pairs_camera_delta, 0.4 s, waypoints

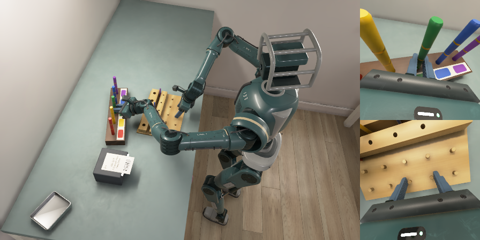R -9 -51 1539, -41 49 77, 19 -78 60, 67. L -339 -60 1453, -87 1 49, 32 -74 59, 14. Base. Camera 1219, 7 -60 -80

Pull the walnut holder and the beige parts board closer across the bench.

R: position x=+35 y=+3 z=+3 rotation rx=-0.5 ry=-0.1 rz=+0.2 grip=-6 | L: position x=+35 y=+3 z=+2 rotation rx=-0.4 ry=+0.6 rz=-0.6 grip=-4 | base forward=+0 left=+0 turn_left=+0.0
